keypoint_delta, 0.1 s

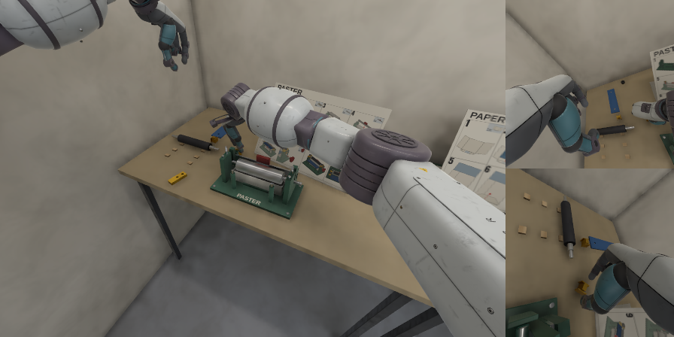R -64 504 727, 23 97 -1, -43 11 90, 25, tips 21 27 153, 22 89 154, 8 54 93. L -234 190 722, 0 100 0, -14 0 -99, 37, tips 23 -19 142, 23 -98 143, 9 -54 93. Base. Head 8 41. Camera 1356, 0 66 75, 100 0 0

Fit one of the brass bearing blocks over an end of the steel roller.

R500520501502500496498500504t500500500i500500500m500500500 L500500500499500496501500505t500500500i500500501m500500500 B500500500
